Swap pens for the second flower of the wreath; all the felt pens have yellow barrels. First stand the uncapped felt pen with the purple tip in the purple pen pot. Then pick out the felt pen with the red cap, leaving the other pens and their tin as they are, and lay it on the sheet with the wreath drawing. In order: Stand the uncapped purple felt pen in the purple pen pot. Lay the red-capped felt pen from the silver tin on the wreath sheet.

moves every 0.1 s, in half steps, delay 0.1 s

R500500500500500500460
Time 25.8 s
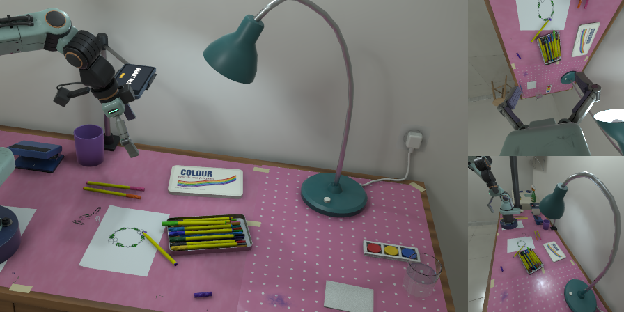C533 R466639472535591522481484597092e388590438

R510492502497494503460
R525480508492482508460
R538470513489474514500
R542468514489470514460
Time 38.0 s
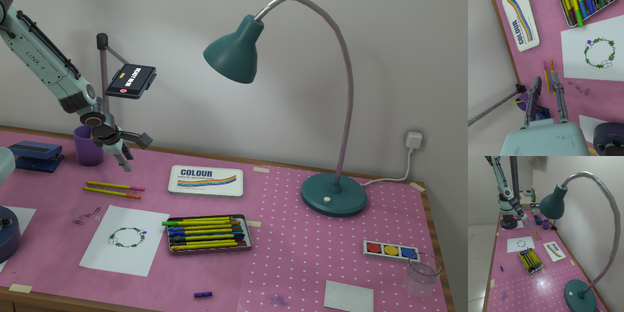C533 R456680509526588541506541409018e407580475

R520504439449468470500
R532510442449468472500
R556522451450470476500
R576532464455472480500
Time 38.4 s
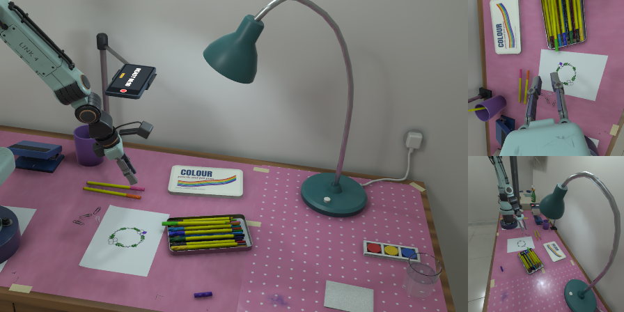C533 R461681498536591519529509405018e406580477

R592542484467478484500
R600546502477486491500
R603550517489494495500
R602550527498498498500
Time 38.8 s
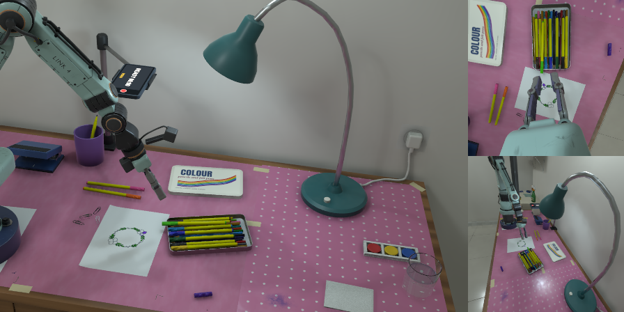C533 R479689497541591508539490408018e421588478

R599552533504502499500
R600552537506502499500
R598552539506504501500
R596550536508504502500
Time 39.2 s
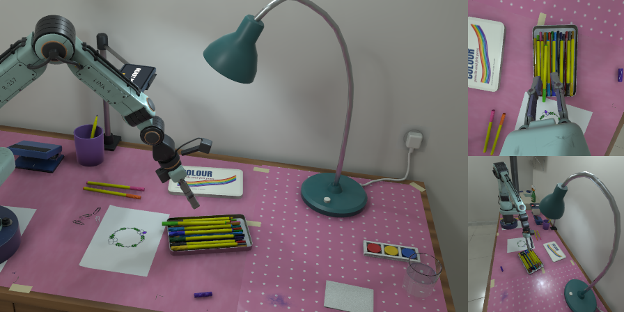C533 R496698503541591510539492408018e435601480

R587546534
R573542529506502501500
R553540520504502499500
R534536514504502499500
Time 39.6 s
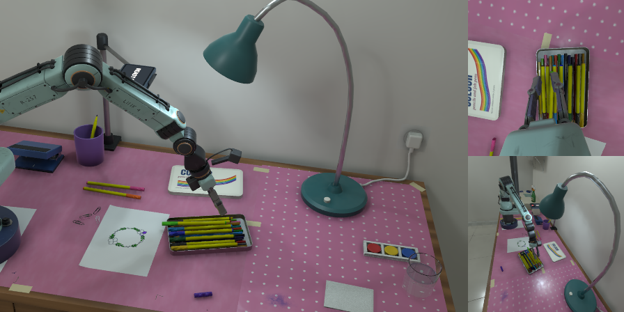C533 R510706508540591512537495407018e444614484

R517526508
hold
hold
hold
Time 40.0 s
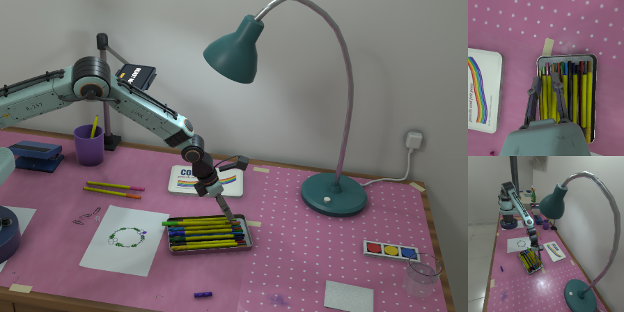C533 R512709509541590512537496407018e445618484

R500500500500500500482
R504502501
R508506502
R506508501
R504508501
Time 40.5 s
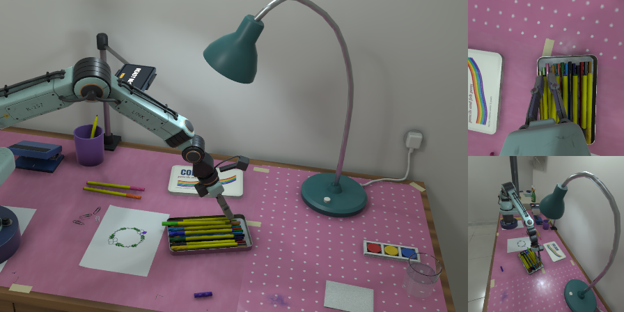C533 R513710509541591512537496407000e446619485

R502506500
R500506500
hold
R500504500
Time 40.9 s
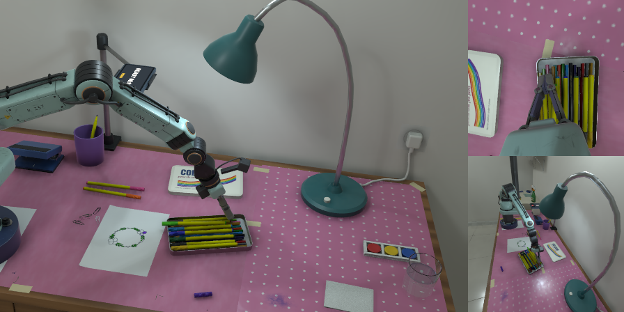C533 R513711509541590512537496407000e446620485

hold
R500504500
hold
R500504500
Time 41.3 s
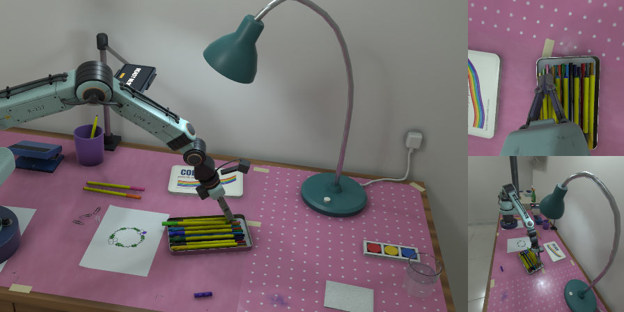C533 R513711509541590512537496407000e446620485

hold
R500500500
hold
hold
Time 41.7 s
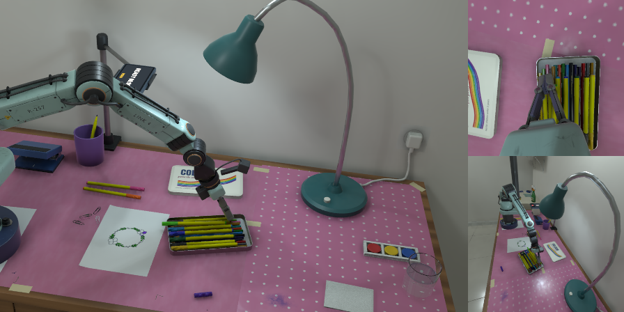C533 R513711509541590513537496407000e446620485

hold
hold
hold
hold
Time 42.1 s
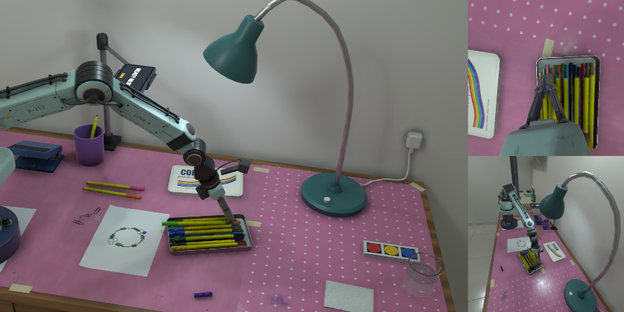C533 R513711509541590512537496407000e446620485

hold
hold
R499500506
R497502512502500502500
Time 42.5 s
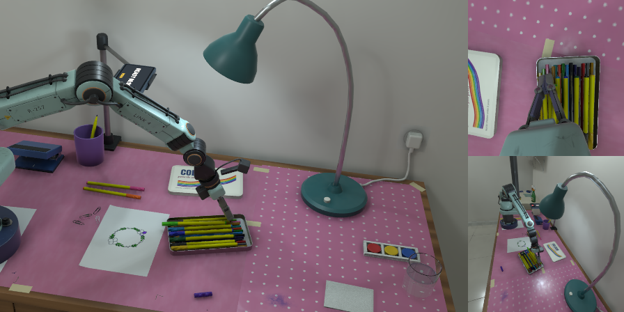C533 R513711509541590512537496407000e446620485

R496502516
R496502516
R496502516
R496500516
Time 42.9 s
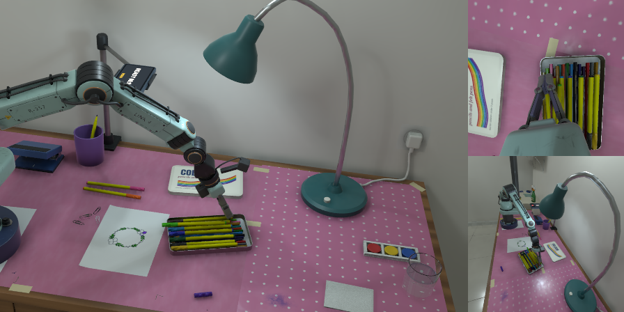C533 R513711512540591513537497407000e446620486

R499496512500502500500
R503492507500504500500
R513490497502512500500
R523494491504520501500
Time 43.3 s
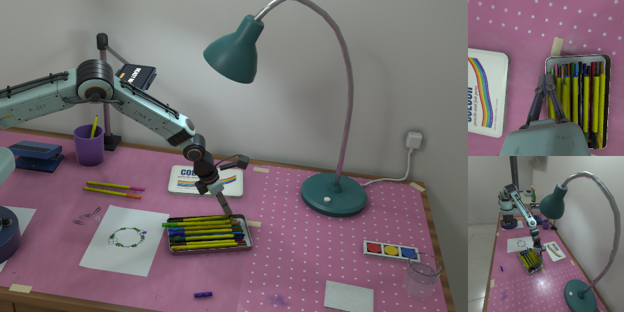C533 R513711514540591512535497406000e446620487

R525502487506526501500
R523508487504526501500
R515514489502520500500
R508516492500514500500
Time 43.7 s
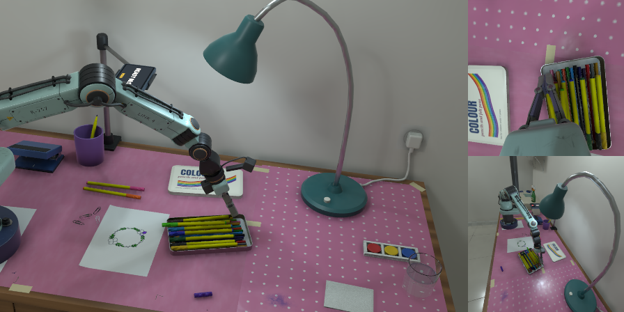C533 R517711512541591509521500402000e448624488

R503512488500508500500
R504506484
R502502480
R502500482
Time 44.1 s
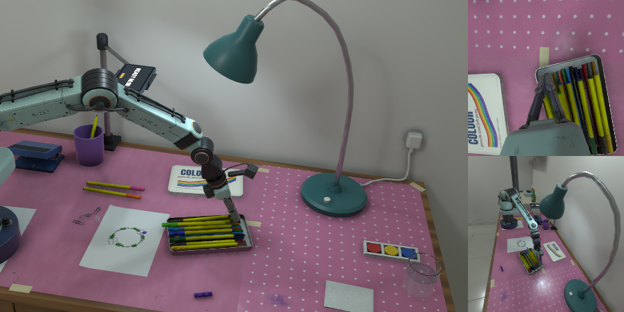C533 R518713509541591507516500401000e448625487

R503500488
R501500494
hold
hold
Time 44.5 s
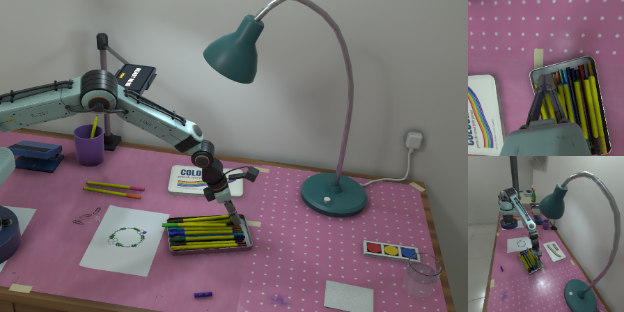C533 R518713507541591507516500401000e448625486

hold
hold
R500500500506500501511
R500498500514500501500
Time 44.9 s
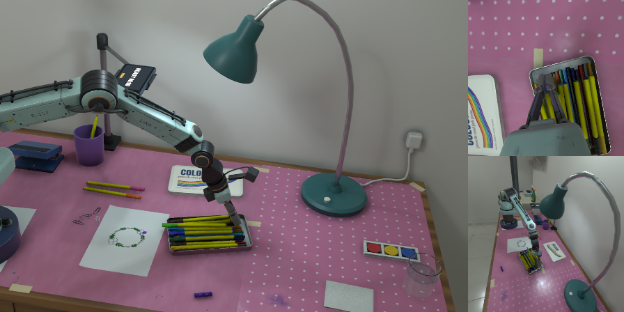C533 R518713507541591507516500401000e448625486

R500498500524500503500
R498496500532500505500
R496496499532500505500
R492496498528500504500
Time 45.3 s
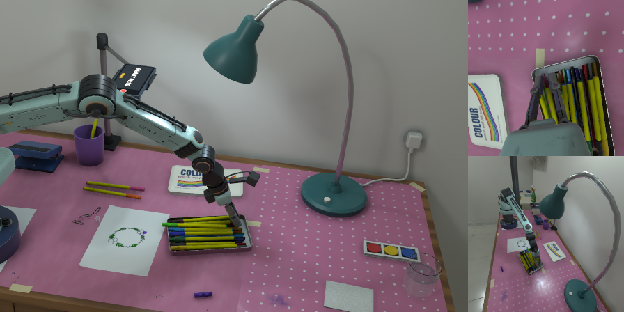C533 R518713507539590520516515402011e448625478

R488498499520500502500
R486498499
R484500496504500501500
R484500496
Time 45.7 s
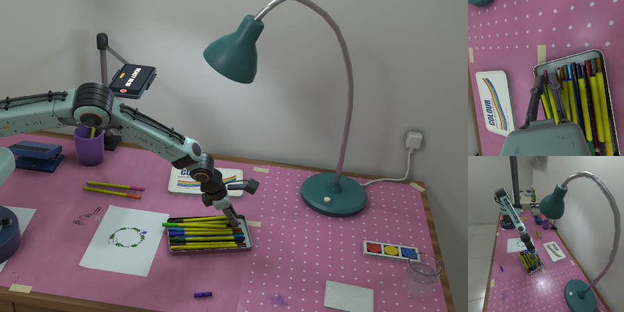C533 R516712507538587530516526405011e448625473

R488504497
R494506501
hold
hold
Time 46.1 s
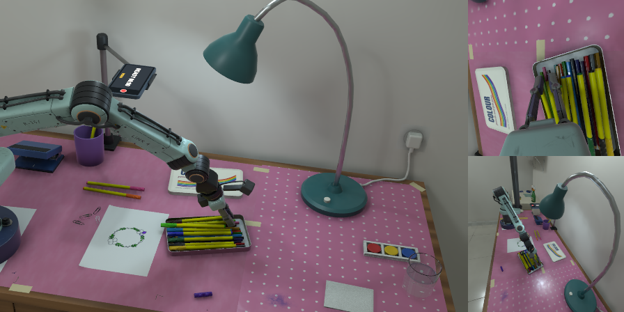C533 R514713507538587530516526405011e447624473

hold
hold
R500498498
R500494498
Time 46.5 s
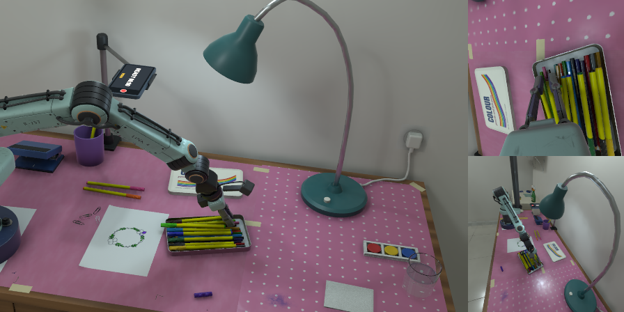C533 R514713507538587530516526405011e447624473

R501490496
R499490496
R495494497
R492498498
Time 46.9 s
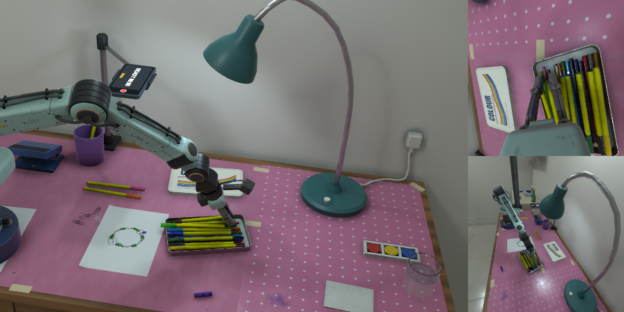C533 R513711506538588530516526405011e447623472

R494500501
R496504501
R498506502
R498508502
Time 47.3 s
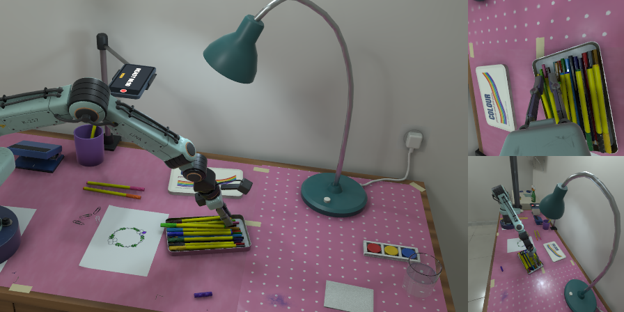C533 R513712506538588530516526405011e447622472

R500508502
R500506502
hold
hold
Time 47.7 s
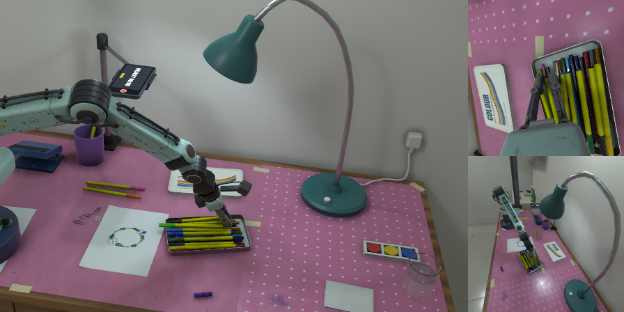C533 R512713506538587530516526405011e447623472

R500502500
hold
hold
hold
hold
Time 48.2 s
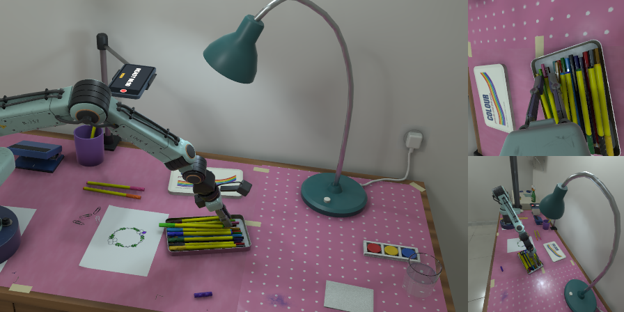C533 R512713506538587530516526405011e447623472

hold
R500502500500500500489
hold
hold
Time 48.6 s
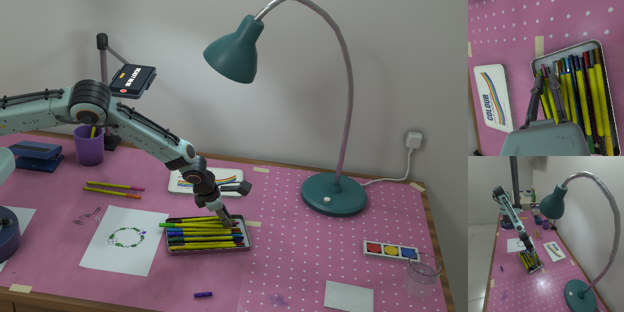C533 R512713506538587530516526405008e447623472

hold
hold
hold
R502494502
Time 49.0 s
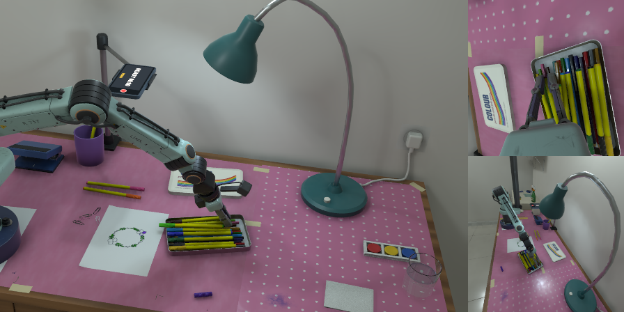C533 R512713506538587530516526405007e447623472

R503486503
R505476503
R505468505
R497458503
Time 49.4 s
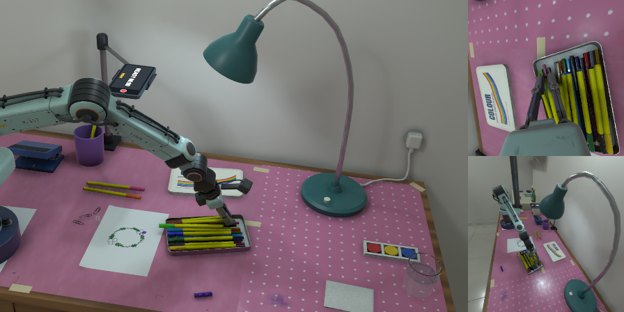C533 R513710507538587530516526405008e446621473

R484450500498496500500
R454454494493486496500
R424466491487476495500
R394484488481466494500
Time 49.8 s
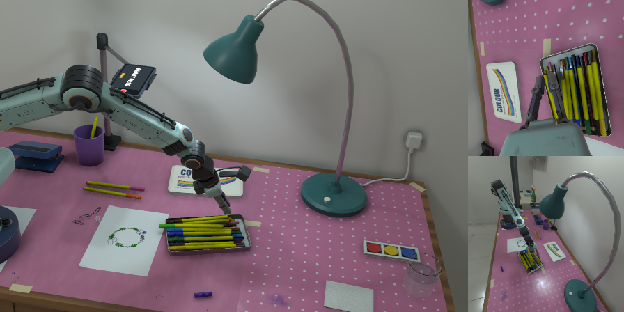C533 R508702507537588530521524405000e442611472

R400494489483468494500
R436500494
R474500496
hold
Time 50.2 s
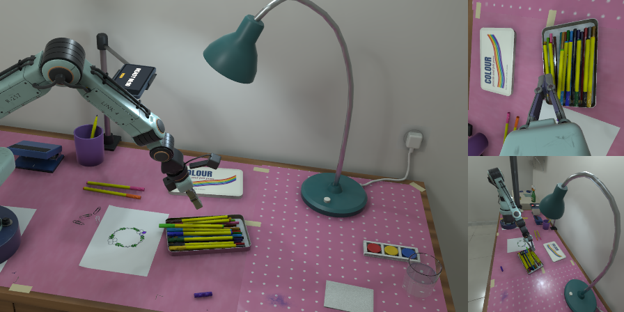C533 R493701505536589528536514408000e436604472

hold
R520504501506506501517
R544510504511512505500
R569516505519520506500
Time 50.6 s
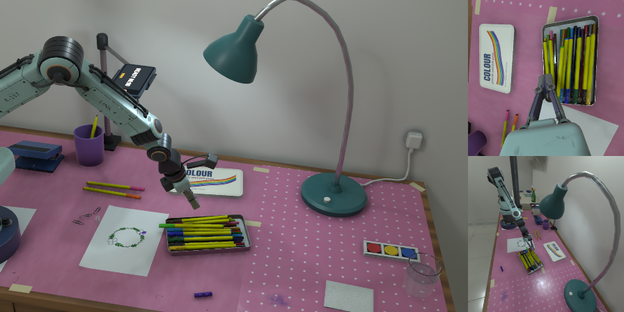C533 R495701505536589529535516408000e438606471

R578520508523522507500
R573524504521522507500
R558526505517516506500
R540528505509510504500
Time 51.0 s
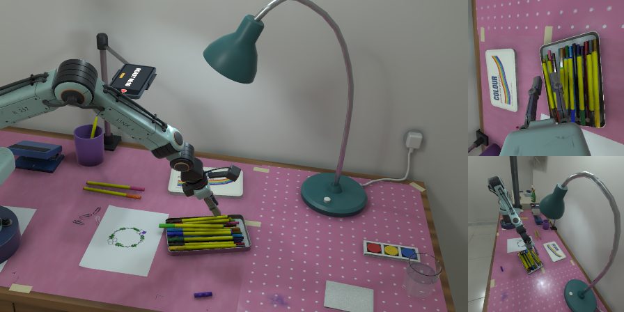C533 R508705506536586535522529407017e444617470

R524530503
R512522503502502500500
R504512501
hold
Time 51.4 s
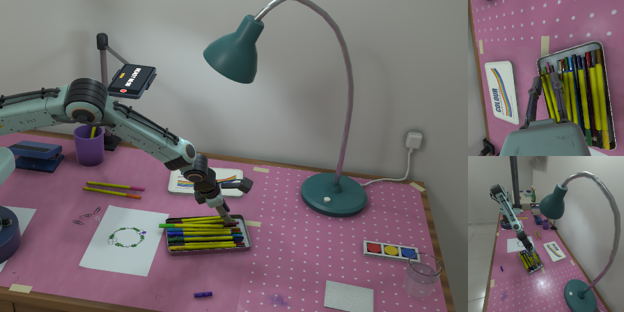C533 R512710507536586537519533407017e446622470

hold
R498508500500500500497
R498514502
R498516502
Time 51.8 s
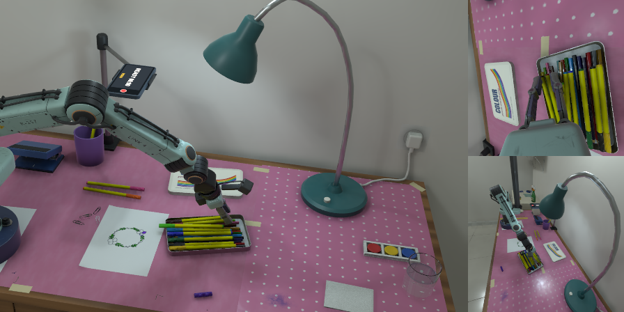C533 R512710507536586537518533407017e447623470

R500512502
R500508500
R500508500
hold
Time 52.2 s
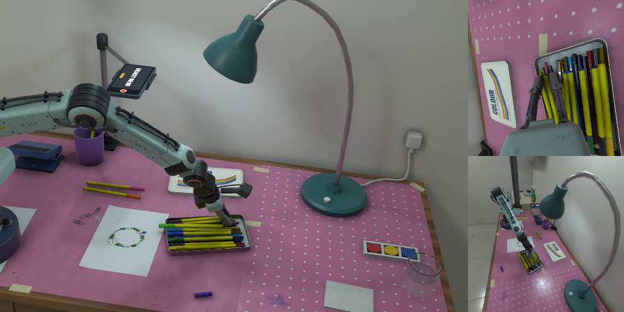C533 R512713507536586537518533407014e447624470

hold
hold
hold
R500502500500500500486
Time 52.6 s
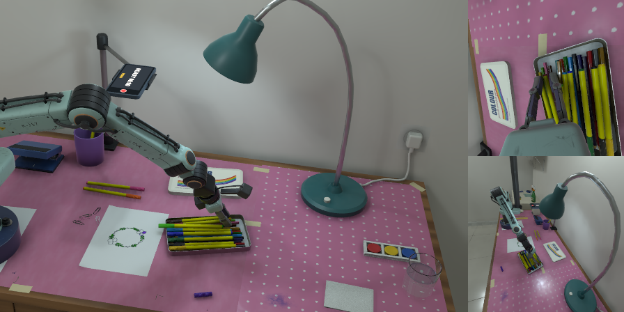C533 R512713507536586538519533407014e447624470

hold
hold
hold
hold
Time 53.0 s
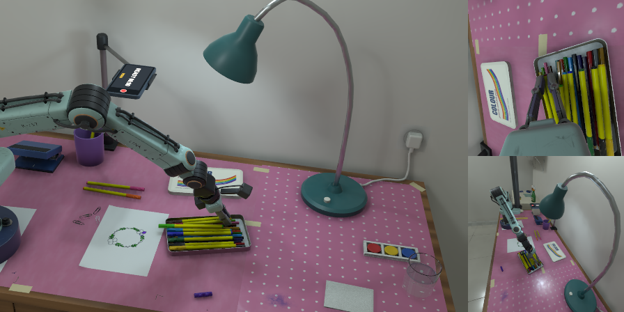C533 R512713507536585538519533407006e447624470

hold
hold
hold
R500498500
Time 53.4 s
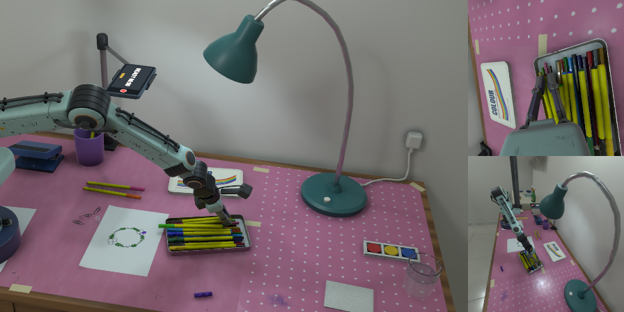C533 R512713507536585538519533407006e447624470

R500494500
R502488500
R502482500
R502478498
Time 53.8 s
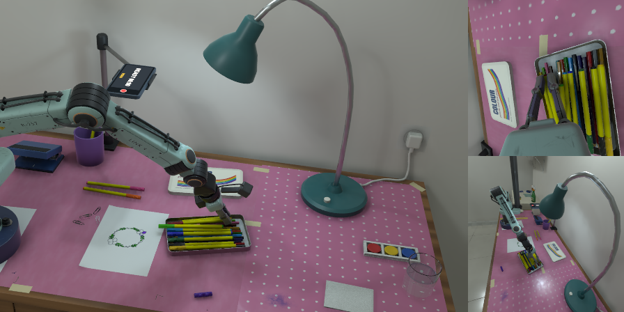C533 R512711507536586538519533407006e447623470

R502476498
R500476498
R500476500
hold
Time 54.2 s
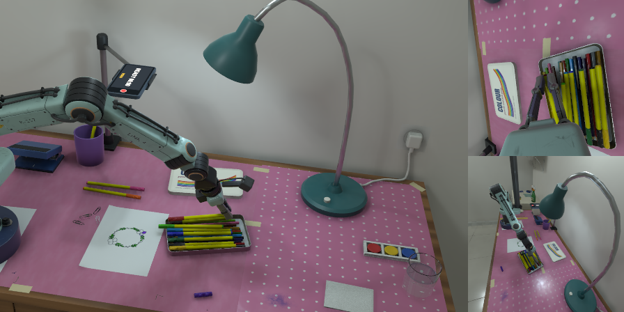C533 R512707507536586538518533407006e446620470

R500490500
hold
hold
hold
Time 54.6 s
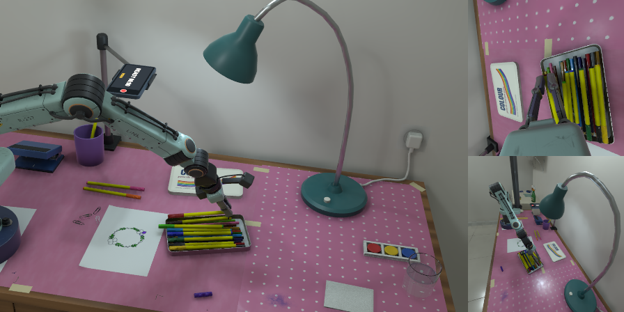C533 R512705507536586538518533407006e445619470

R480498499494494499500
R457494498491486496500
R427490496485476493500
R407488493482470490500
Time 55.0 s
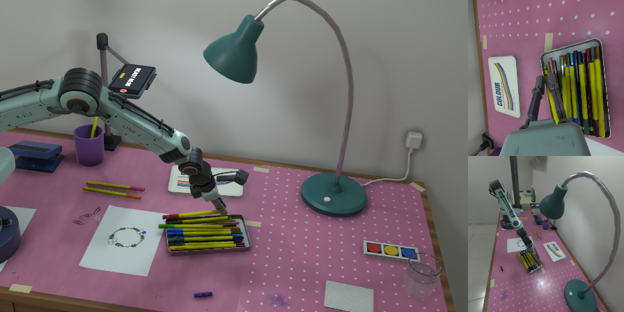C533 R506705506535586536526528408006e443614470

R395488493480466489500
R391490494479464491500
R389496493479464491500
R389500493479464491500
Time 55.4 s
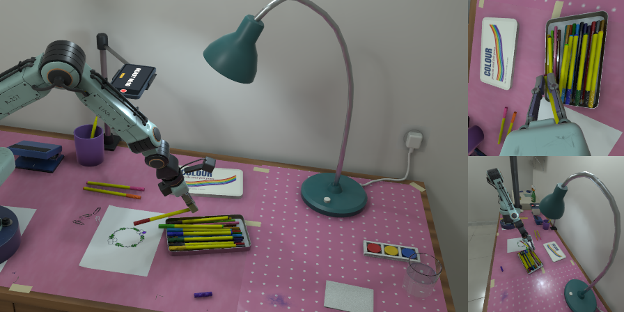C533 R487703505534588532547514413006e435603471

R393506494481466492500
R401512494481468494500e479476503
R423524495485474494500e496494499
R448534496490482498500
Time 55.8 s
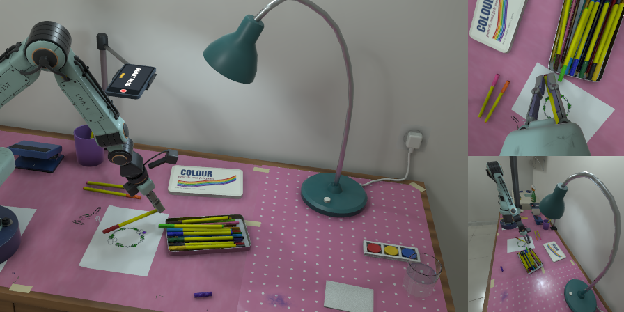C533 R469705504532590529563502423006e431598472

R474540498496490499500
R488542499498496500500
R498538500
R500530500
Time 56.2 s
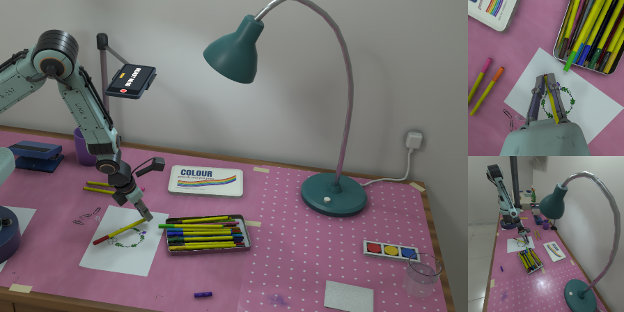C533 R466712504532591528567500426006e436603472

R500518500
hold
R500502500
hold
hold
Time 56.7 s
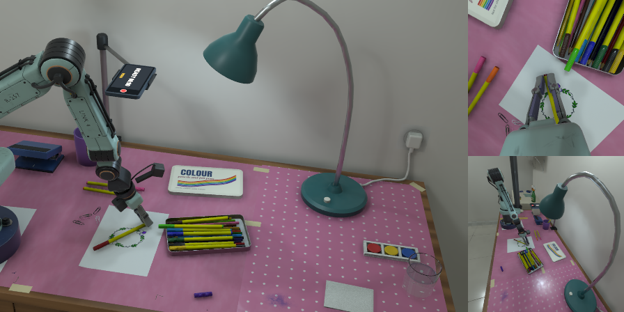C533 R466714504532591528567500426006e437605472

R500502500500500500518
hold
hold
hold
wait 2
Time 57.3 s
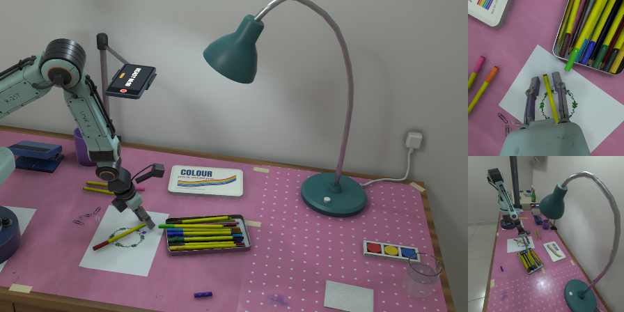C533 R466715504532591528567500425024e437605471

R500486500
R498464498
R493438494
R485416486
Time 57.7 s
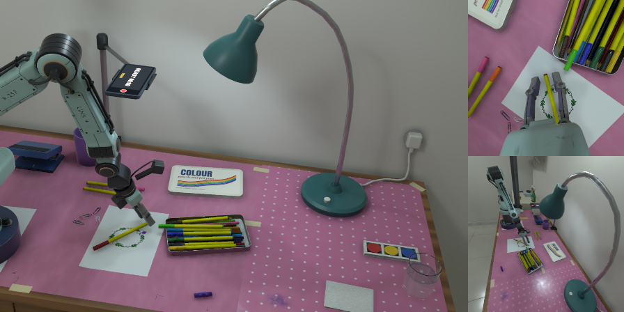C533 R465709503532591528567500426024e433600472

R479412483
R481424483
R486450489
R493474494
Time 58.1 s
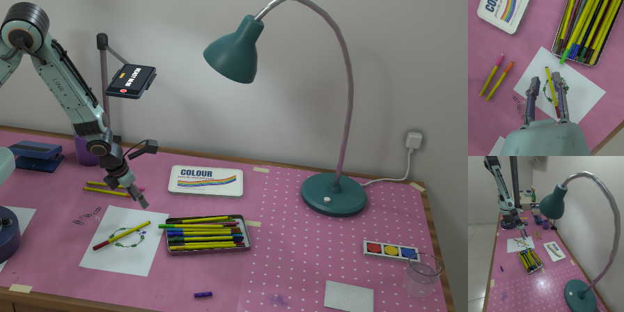C533 R462695501532591528567500425024e421589472

hold
hold
hold
hold
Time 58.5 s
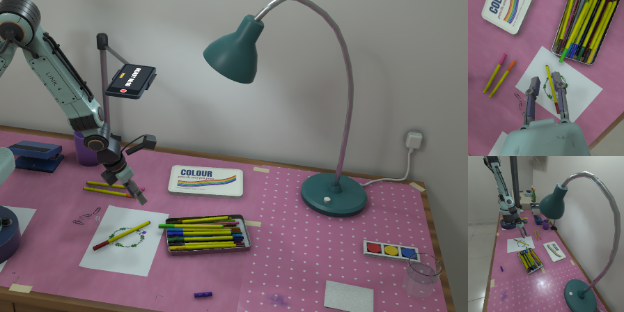C533 R462694500532591528567500425024e420588472

hold
hold
hold
hold
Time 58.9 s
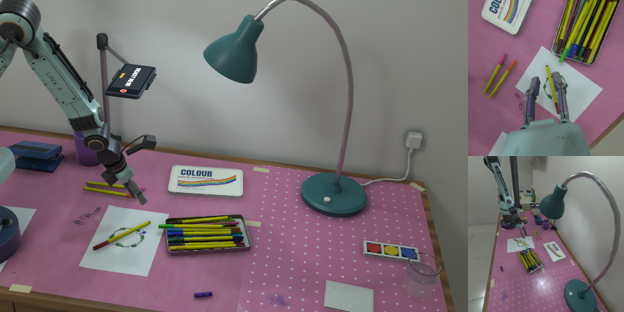C533 R462694500532591528567500425024e420588472

hold
hold
hold
hold
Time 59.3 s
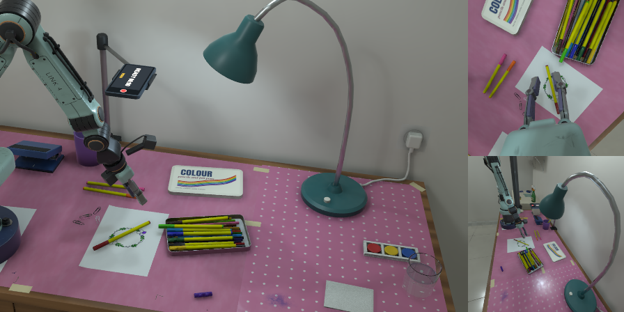C533 R462694500532591528567500425024e420588472

done
